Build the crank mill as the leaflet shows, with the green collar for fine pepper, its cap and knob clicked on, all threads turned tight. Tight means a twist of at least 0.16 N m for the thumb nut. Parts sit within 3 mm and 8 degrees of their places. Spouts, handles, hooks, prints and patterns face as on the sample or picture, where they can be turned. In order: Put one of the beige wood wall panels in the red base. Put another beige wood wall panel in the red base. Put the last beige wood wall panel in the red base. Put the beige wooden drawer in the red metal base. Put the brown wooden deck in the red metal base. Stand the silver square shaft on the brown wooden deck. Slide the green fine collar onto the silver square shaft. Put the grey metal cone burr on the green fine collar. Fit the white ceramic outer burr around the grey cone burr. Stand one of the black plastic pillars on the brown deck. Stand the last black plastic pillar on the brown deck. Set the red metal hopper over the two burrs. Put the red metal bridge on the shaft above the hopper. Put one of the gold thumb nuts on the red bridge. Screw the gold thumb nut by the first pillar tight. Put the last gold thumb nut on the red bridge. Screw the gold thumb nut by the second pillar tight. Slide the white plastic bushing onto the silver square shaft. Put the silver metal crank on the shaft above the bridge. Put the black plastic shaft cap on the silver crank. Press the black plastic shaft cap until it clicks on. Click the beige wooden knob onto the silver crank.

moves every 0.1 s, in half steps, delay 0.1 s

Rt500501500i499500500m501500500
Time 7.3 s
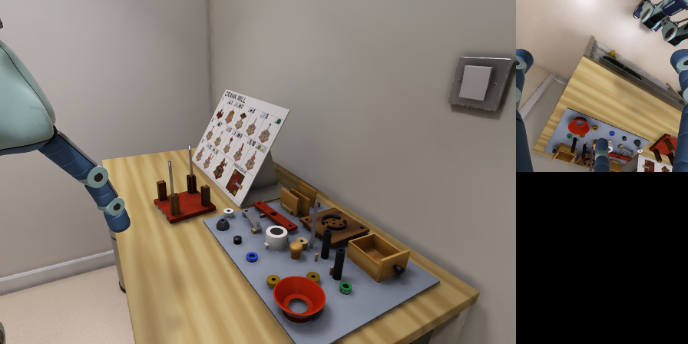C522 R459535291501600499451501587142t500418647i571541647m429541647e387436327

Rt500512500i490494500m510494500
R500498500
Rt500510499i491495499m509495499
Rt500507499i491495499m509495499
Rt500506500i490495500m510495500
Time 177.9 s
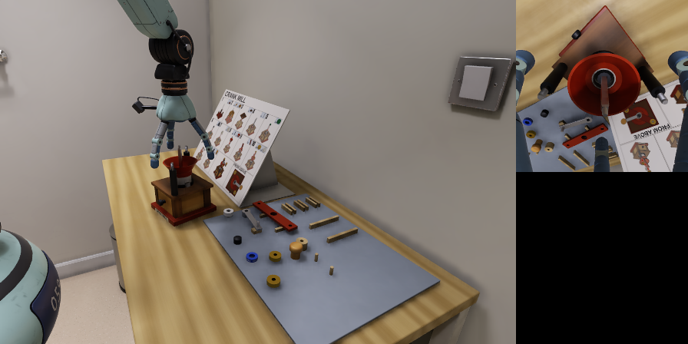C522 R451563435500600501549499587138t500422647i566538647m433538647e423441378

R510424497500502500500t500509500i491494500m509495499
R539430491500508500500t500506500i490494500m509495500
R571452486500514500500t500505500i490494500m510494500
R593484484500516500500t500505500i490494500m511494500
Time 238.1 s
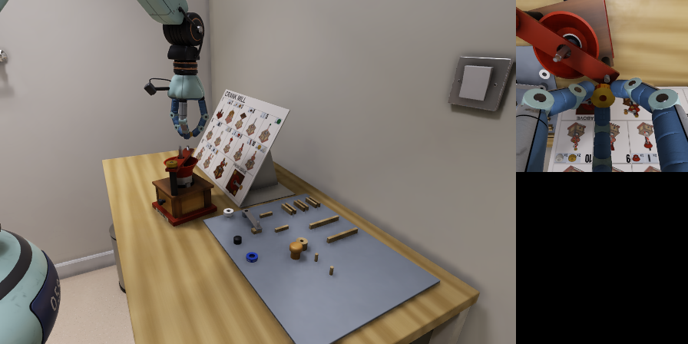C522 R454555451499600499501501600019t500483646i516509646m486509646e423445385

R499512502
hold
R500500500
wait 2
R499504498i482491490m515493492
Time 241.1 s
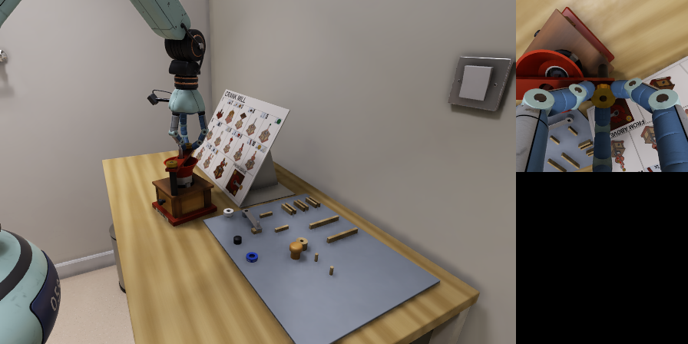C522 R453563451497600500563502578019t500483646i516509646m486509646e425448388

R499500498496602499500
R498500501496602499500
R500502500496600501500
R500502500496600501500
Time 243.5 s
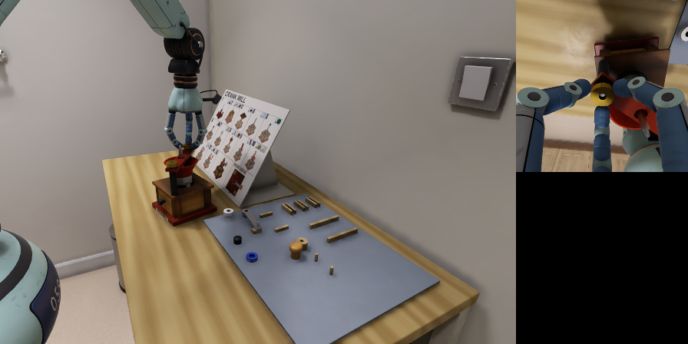C522 R453562452497600501516501401029t500477646i520511646m481511647e425448388

R499500498504394499500
R500500500504392501500
R500502500504394501500
R502502499504394499500
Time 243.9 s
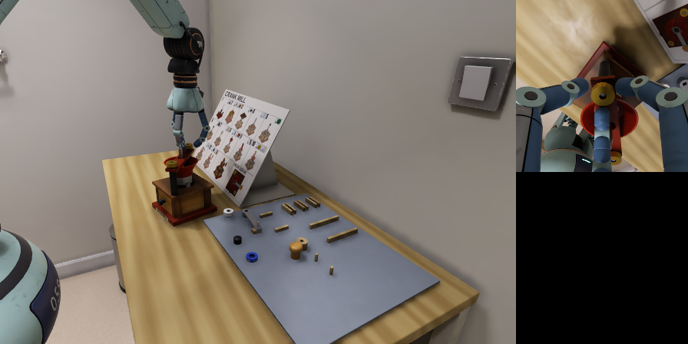C522 R453562452497600501581503441033t500475647i521513646m479512646e425448388

R502500499504392499500
R500500500504392501500
R500500500504394501500
R500500500504394499500
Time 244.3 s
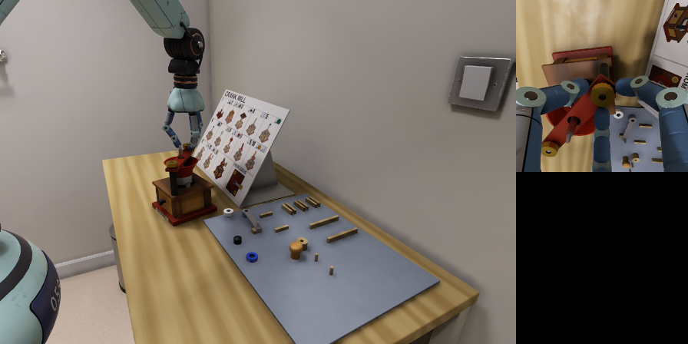C522 R453562452497600501599503517033t500475647i521513646m479512647e425448388

R502500499504394499500
R502500499502392501500
R500500500502394501500
R500500500504394499500
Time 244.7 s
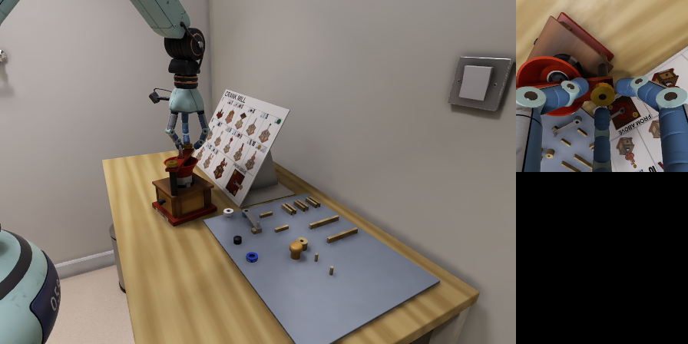C522 R453562451497600500557502582033t500475647i521513646m479512647e425448388

R500500500506392498500
R501500502504392501500
R501500502504394501500
R501500502504394499500
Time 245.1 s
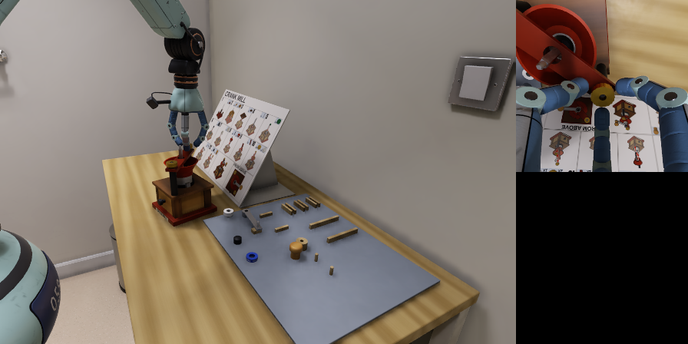C522 R453562452497600501480499598033t500475647i521513646m479512647e425448388

R500500500504394499500
R500500500504392499500
R500500500504392499500
R500500500504392501500
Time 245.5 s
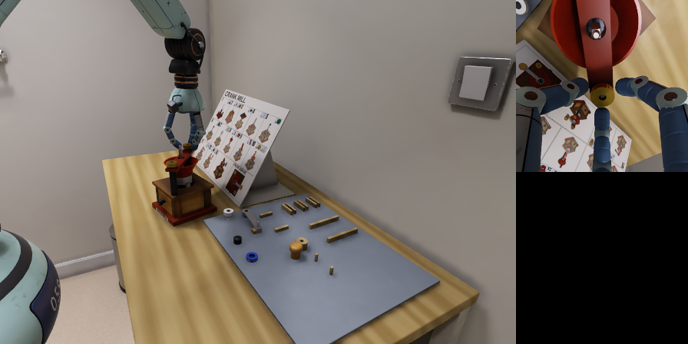C522 R453562452497600501416497554033t500475647i521513646m479512647e425448388

R500500500504392501500
R500500500504392499500
R499498502504392499500
R498500501504396499500
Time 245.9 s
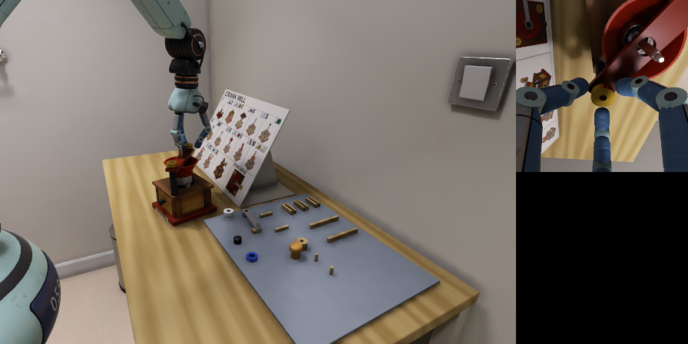C522 R453562452497600501403497477033t500475647i521513646m479512647e425448388

R500500500504416501500
R500500500502438501500
R500500500500466500500
hold
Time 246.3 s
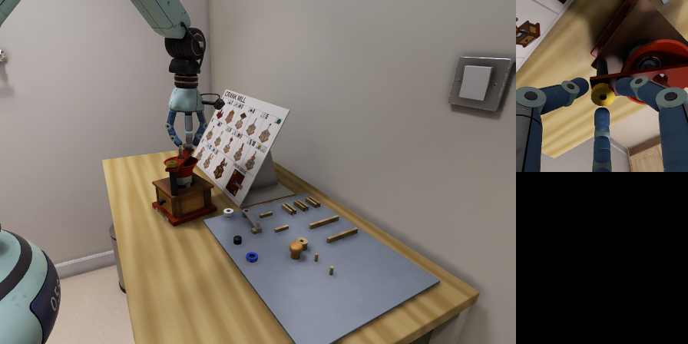C522 R453562452496600501435498424033t500475647i521513646m479512647e425448388

hold
Rt500505500i497498500m504498500
R502500501500504500500
R502500501500506500500t500505500i497498500m504497500
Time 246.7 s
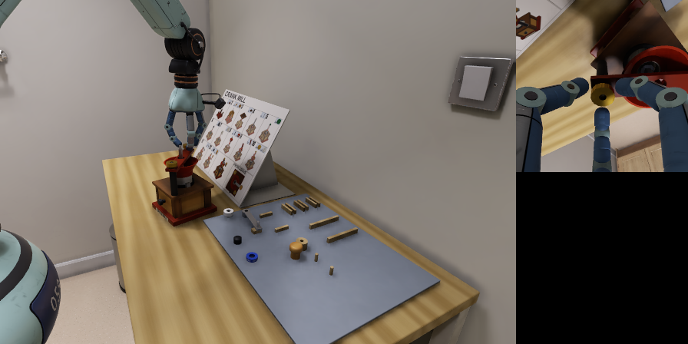C522 R453562452497600500439498421032t500476647i520512646m479512647e425448388

R500500500500508500500t500505500i497498500m504497500
R500500500500524500500t500505500i497498500m504497500
R500500500500546500500t500505500i501500500m500500499
R502502499498572501500t500502499i497498499m504497498
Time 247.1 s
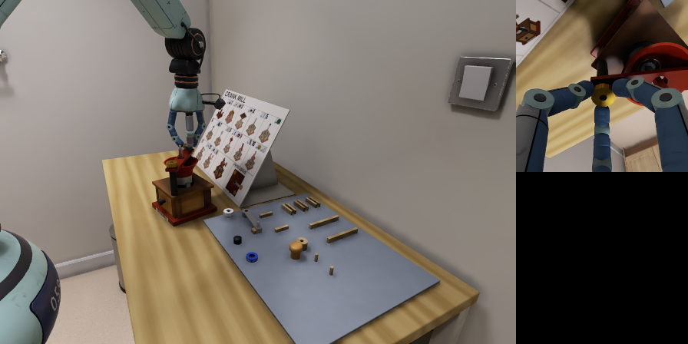C522 R453562452497600500432498427023t500483647i518510647m483510647e425448388

R502502499496592499500t500506497i491495496m509494495
R500500500494602500500t500509495i485493493m514491493
R500500500496604501500t500510495m515491493
R500500500496606501500m514491493
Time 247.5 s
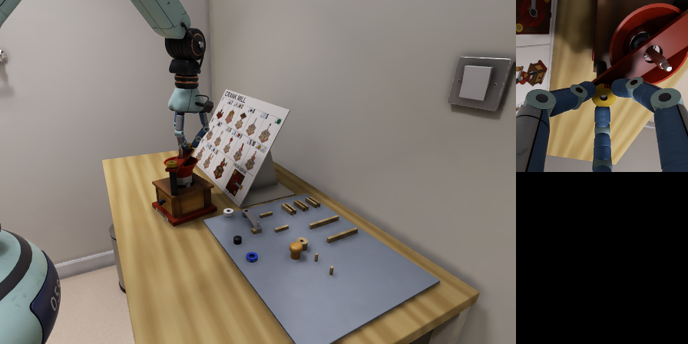C522 R454562452497600500402497481021t500484647i518510646m484510646e425448388

R500500500496606499500m513491493
R500500500496604499500
R500500500496604501500i485493493m512491493
R500500500496604501500
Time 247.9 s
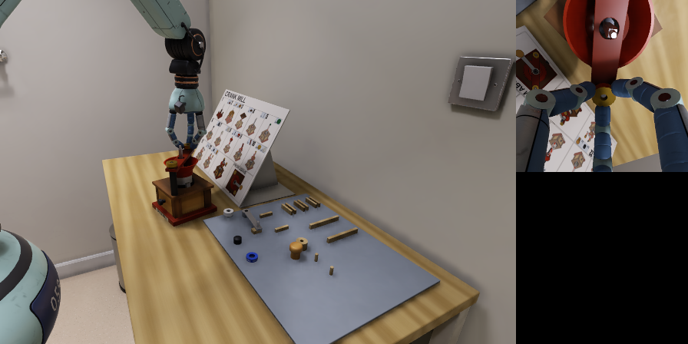C522 R454562452497600500418497557020t500484646i518509646m485510646e425448388

R500500500496604499500
R500500500496604499500
R501500502496604501500
R501500502496604501500
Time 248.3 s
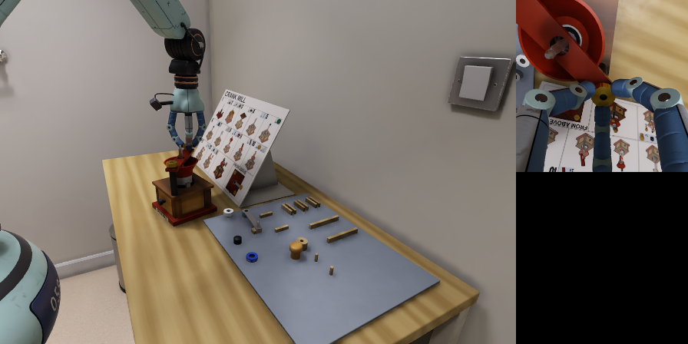C522 R454562452497600500481499598020t500484646i517509646m485509646e425448388

R500500500496604501500
R500500500496604499500i486495493m511493494
R501500502496606499500
R501500502496604501500
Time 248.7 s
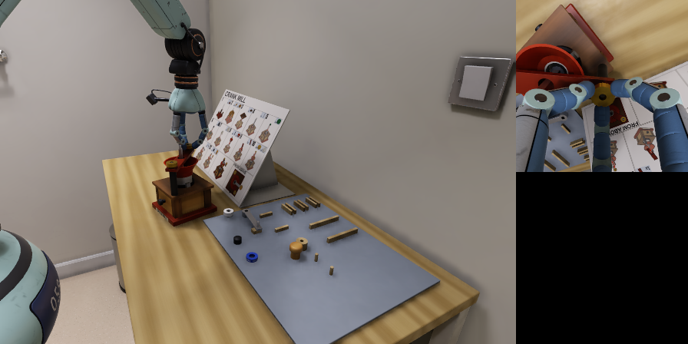C522 R453562451497600500556502583020t500483647i517509646m485509646e425448388

R500500500498604501500
R502500501496604499500
R501500502496604499500
R501500502496604499500
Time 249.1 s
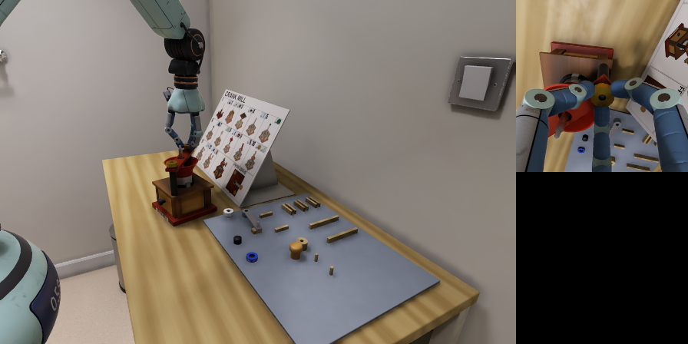C522 R453563452497600500598503519020t500483647i516509646m484508646e425448388

R502500499498604501500
R502500499498604501500
R500500500496604499500t500512494i489494494
R501500502496604499500
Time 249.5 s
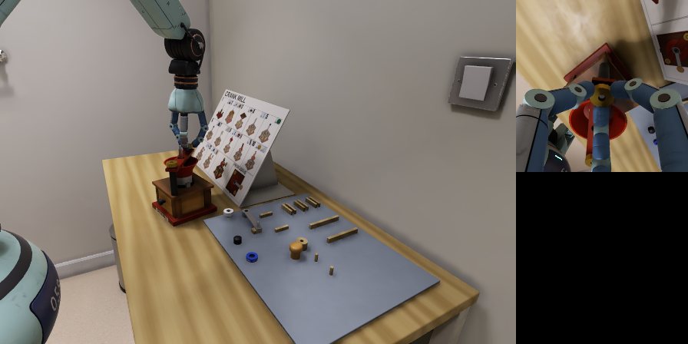C522 R453563452497600501583503445020t500483647i516509645m484508646e425448388

R502500501496604501500
R502500499496604501500
R500500500496602499500
R500498500496582499500
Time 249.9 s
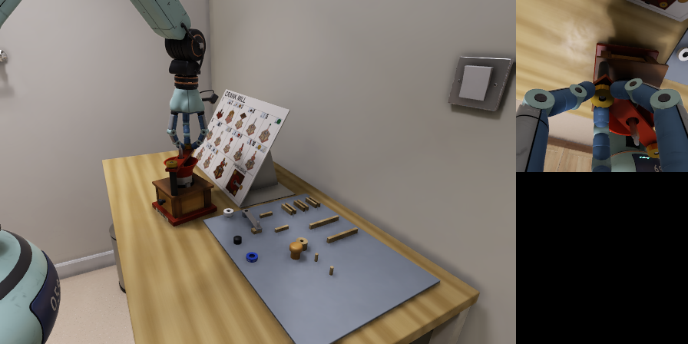C522 R453563452497600501520501402020t500484646i516510645m483509646e425448388

R500498500498562501500
R500500500500534500500
hold
hold
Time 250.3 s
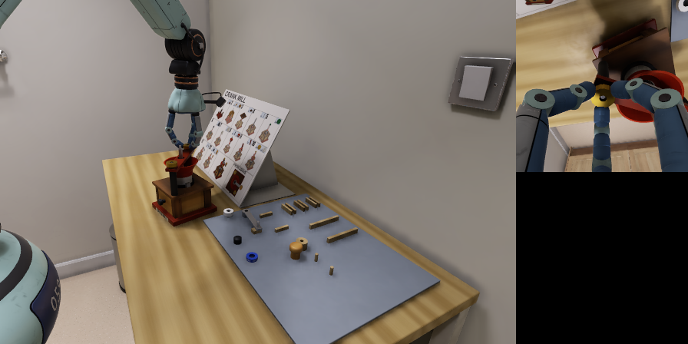C522 R453563452497600501474500403020t500484646i516510645m484509646e425448388

R500498500500498500500t500508496i491495496m510494495
R500496500500494500500t500503499i497498499m503498499
R500496500500480500500t500499500i501500500m499501500
R500496500500464500500t500497500i503501500m497502500
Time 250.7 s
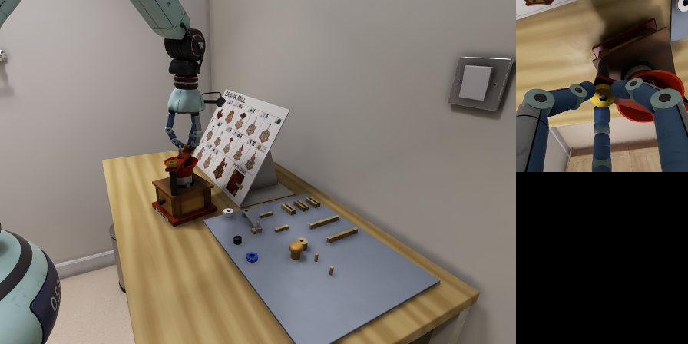C522 R453563452497600501475500403021t500483646i516510646m483509646e425448388

R500498500502444499500t500496500i504502500m497502500
R500500500504426501500
R499500498504410501500t500496500i500501500
R499500498504400499500t500497500i500500501m499501500
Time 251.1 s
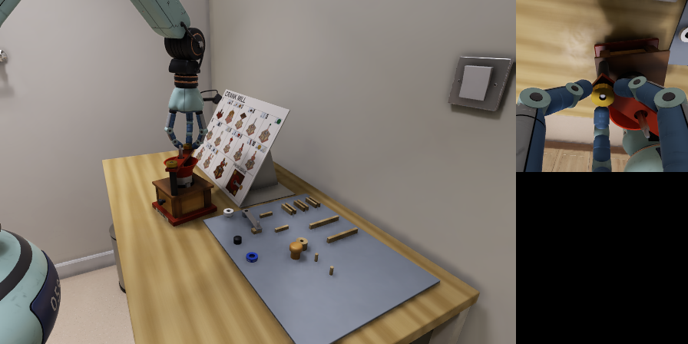C522 R453562452497600501515501401029t500479646i520512646m480511647e425448388

R500500500504392499500
R500500500504392501500i501500500
R502500499504394501500t500499500i501500500
R501500498504394499500
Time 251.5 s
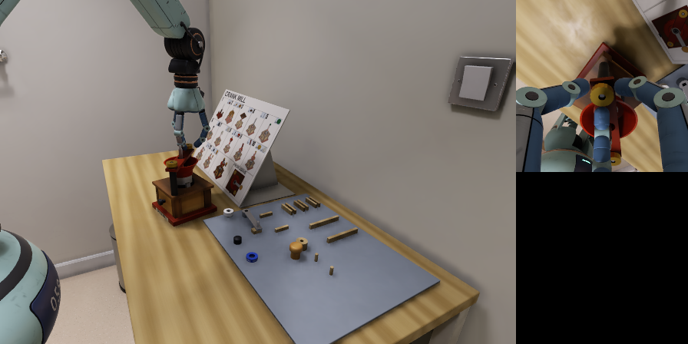C522 R453562452497600501580503441031t500476646i520512647m479512647e425448388

R499500498504392499500
R500500500504392501500
R500502500502392501500
R502502499504394499500
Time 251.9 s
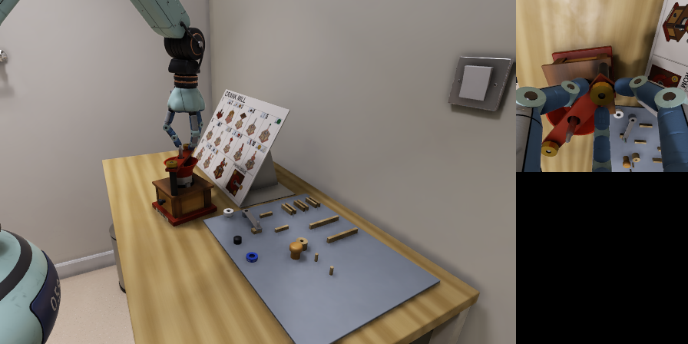C522 R453562452497600501599503516032t500476646i521512647m479512647e425448388

R501500502504394499500
R500498500504392501500
R500500500504392501500
R502500499504394499500
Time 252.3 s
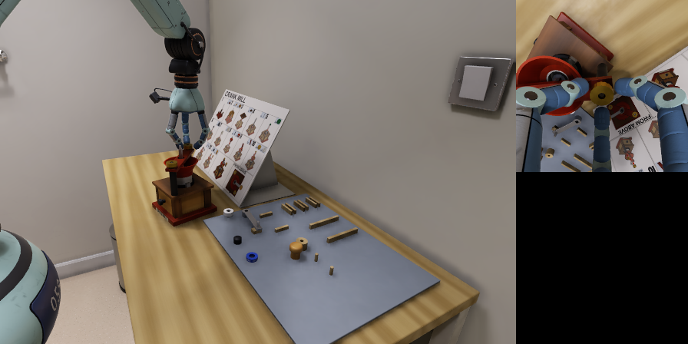C522 R453562452497600501557501582032t500476646i521512647m479512647e425448388

R502500499504394499500
R500500500504394501500
R501500502504392501500
R501500502504392499500
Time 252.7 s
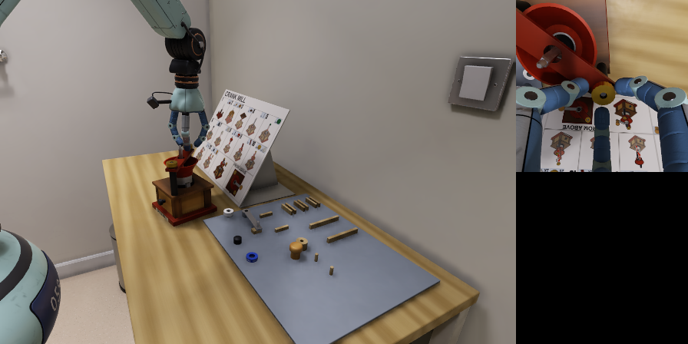C522 R454562452497600501481499598032t500476646i521512647m479512647e425448388

R500500500504392499500
R500500500504392499500
R500500500504392499500
R499500502504392501500
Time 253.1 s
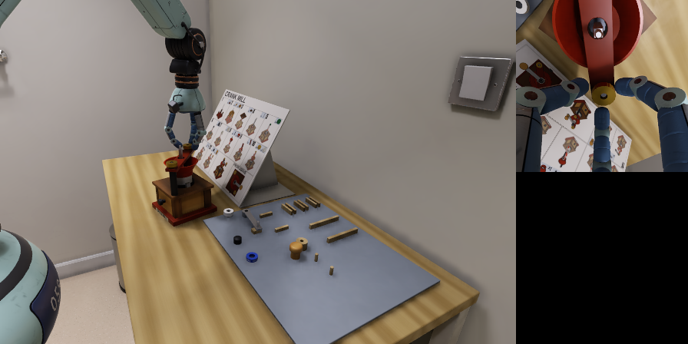C522 R454562452497600501416497554032t500476646i521512647m479512647e425448388

R498500501504394501500
R500500500504394499500
R500500500504392499500
R500500500504396501500
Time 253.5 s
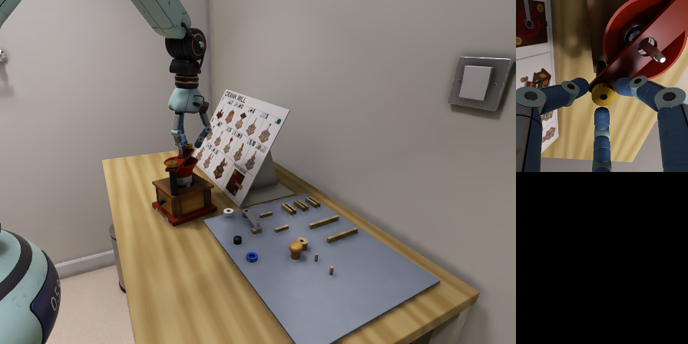C522 R454562452497600501403497476032t500476646i521512647m479512647e425448388

R500500500504414501500
R500500500502440499500
R500500500502468499500
hold
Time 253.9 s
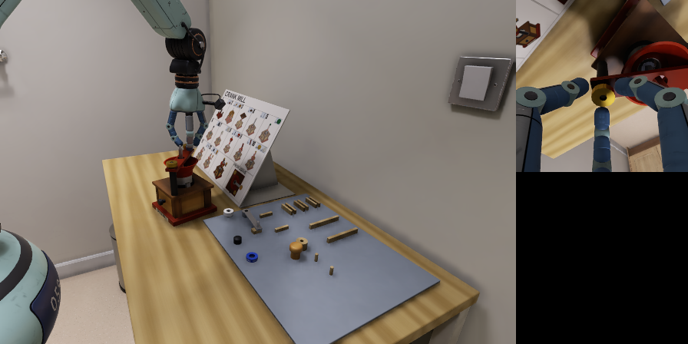C522 R454562452497600500435498424032t500476646i521512647m479512647e425448388

R500500500500498500500
hold
Rt500505500i496498500m505498500
R500500500500502500500
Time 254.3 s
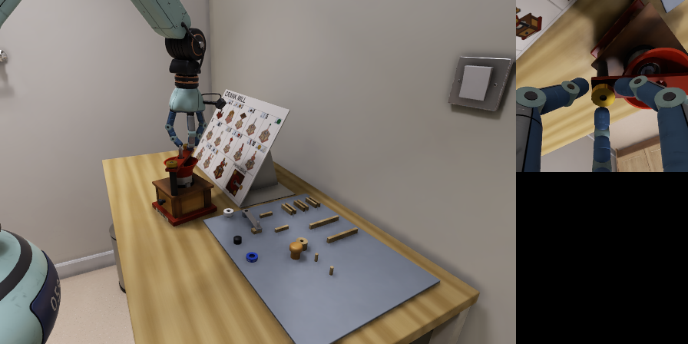C522 R454562452497600501440498420032t500476646i521512647m479512647e425448388

R499500498500504500500t500505500i496497500m505497500
R499502498500506500500t500505500i496497500m505497500
R500500500500508500500t500505500i496497500m500499500
R500500500498524501500t500501500i498499500m502499499
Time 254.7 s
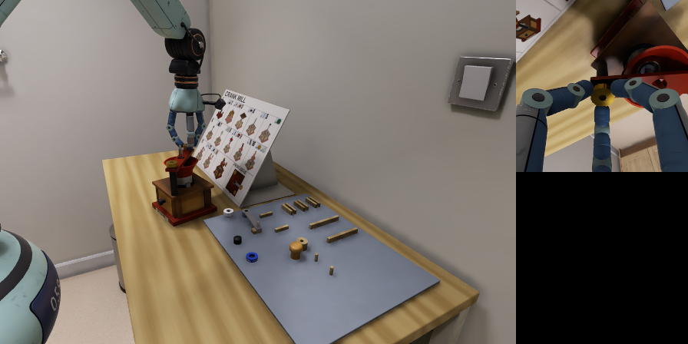C522 R453562452497600501437499422022t500481647i517509647m483510647e425448388

R500502500498546501500t500506497i491496496m510494495
R500502500498572499500t500510494i486493491m516491491
R500500500496594499500i486493492m514491492
R502500499496602501500t500510495i486493492m515491492
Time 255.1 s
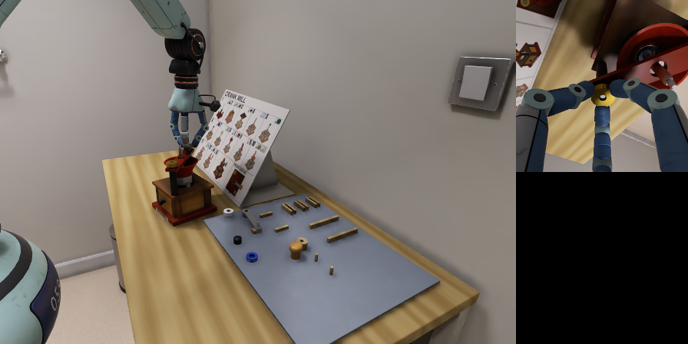C522 R453562452497600501411498455020t500483646i516508646m485510646e425448388

R502500499496604501500t500512494i484493491m516490491
R500498500496606499500t500513494i482492490m517488490
R500500500496606499500i480492489m518487489
R502500501496604499500
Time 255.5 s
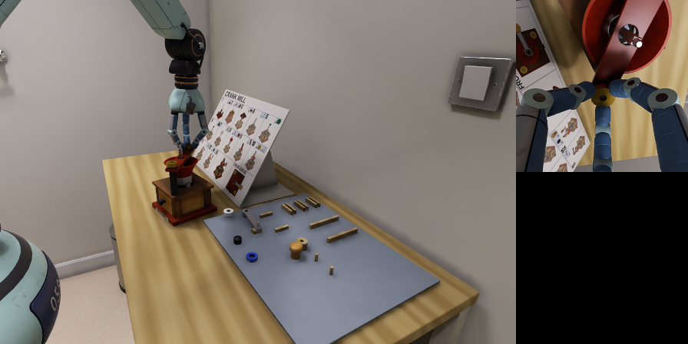C522 R454563452497600501405497531019t500483646i516507646m485510646e425448388

R502498499496604501500
R502498499496604501500
R502500501496604501500
R502500501496606499500
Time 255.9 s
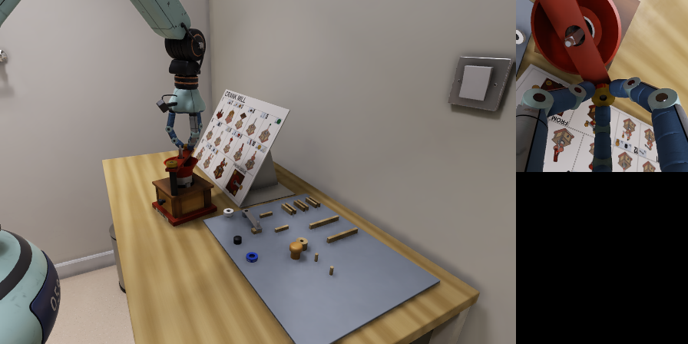C522 R453563451497600501454498589019t500483646i516508646m485509646e425448388

R502500499496604499500
R502500499496604501500i479494489m516488490
R502498499496604501500
R502498499496606499500
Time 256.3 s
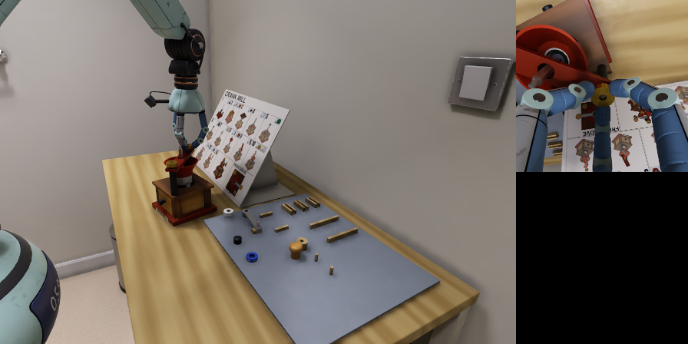C522 R453563451497600501530500596019t500483646i516507646m486509646e425448388

R502500499496606499500
R502500499496604501500
R502500499496602501500
R502500499496606501500
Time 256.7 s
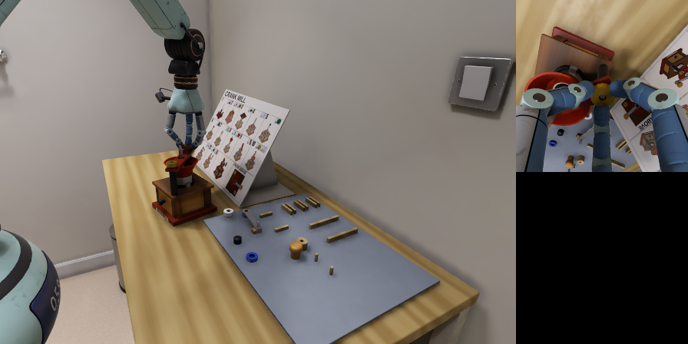C522 R453563452497600500588503547019t500482646i516508646m485508646e425448388

R502500499496604499500
R502498499496604499500
R502498499496604499500t500515492
R502500499496604501500
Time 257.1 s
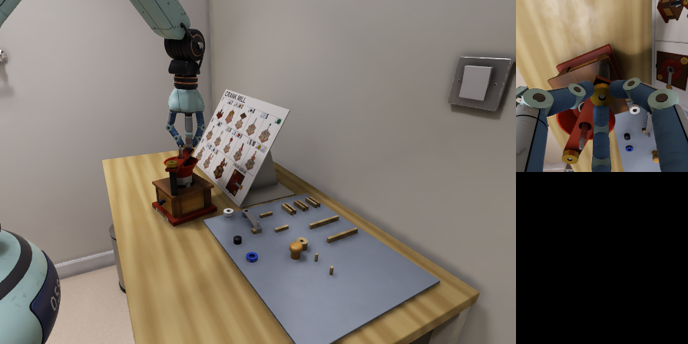C522 R453563452497600500595503470019t500482646i515508646m484508646e425448388

R502500499496604501500
R502498499496604499500
R500498500496606499500
R499500498496604499500
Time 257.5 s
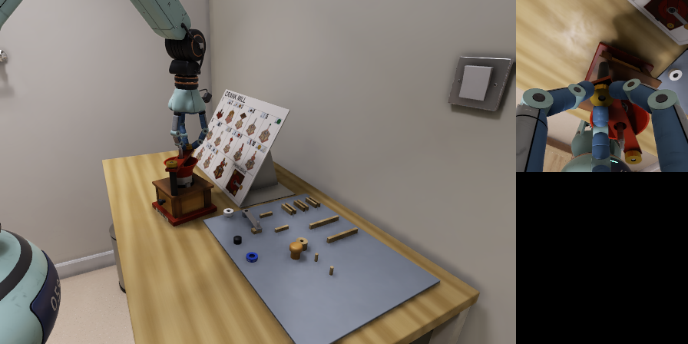C522 R453563452497600500547502412019t500483646i514509646m484508646e425448388

R499500498496602499500t500514493i482492490m519491490
R500498500498582501500
R500498500498560501500
R500498500498532501500t500512495i485493492m517492491
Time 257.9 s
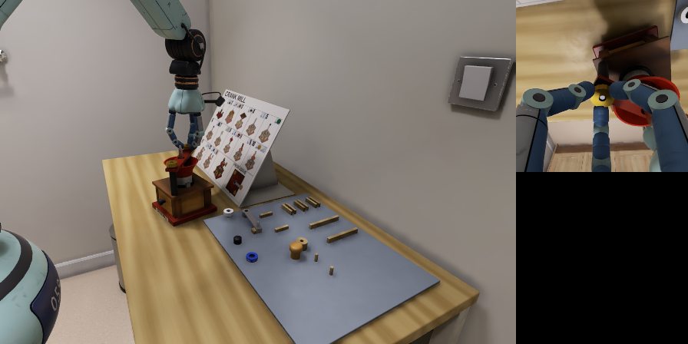C522 R454563452496600501482500402019t500483646i514509646m484508647e425448388

Rt500509496i488494494m514493493
hold
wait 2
Rt500507497i490496495m511494495
R500498500502494499500t500502499i496498499m504498499
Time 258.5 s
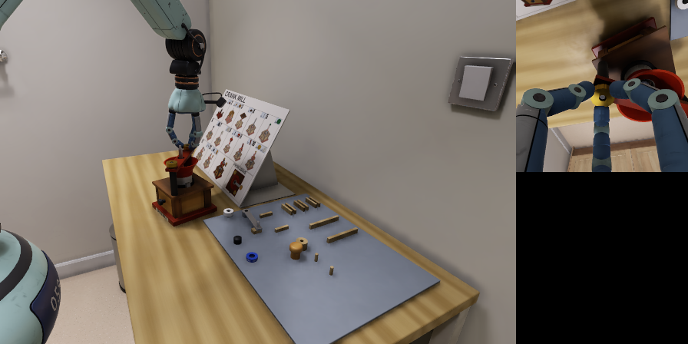C522 R453563452496600500473499404019t500483646i515509646m484509647e425448388

R500498500502480499500t500499500i501500500m499500500
R499498498502464499500t500497500i503501500m497502500
R500500500502444499500t500495500i504502500m496503500
R500500500502426499500
